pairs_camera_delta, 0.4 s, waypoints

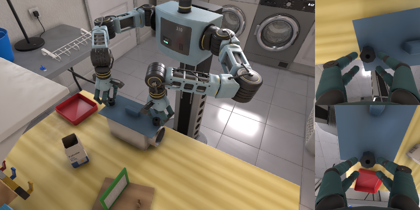R -229 -28 893, -7 70 71, -37 65 -67, 42, tips 19 -29 131, 19 29 131, -19 28 131, -19 -28 131. L 8 50 809, 6 67 74, -77 -44 46, 42, tips 19 29 131, 19 -29 131, -19 -28 131, -19 28 131. Base. Camera 756, -1 -72 -69

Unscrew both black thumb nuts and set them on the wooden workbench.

R: position x=+15 y=-10 z=+6 rotation rx=+0.5 ry=+45.0 rz=+43.5 grip=+1 thumb thumb_x=+0 thumb_y=+0 thumb_z=+0 index index_x=+0 index_y=+0 index_z=+0 middle middle_x=+0 middle_y=+0 middle_z=-1 ring ring_x=+0 ring_y=+0 ring_z=-1 | L: position x=+6 y=+11 z=-14 rotation rx=+0.6 ry=+44.9 rz=+43.6 grip=-1 thumb thumb_x=+0 thumb_y=+0 thumb_z=+0 index index_x=+0 index_y=+0 index_z=+0 middle middle_x=+0 middle_y=+0 middle_z=+0 ring ring_x=+0 ring_y=+0 ring_z=+0
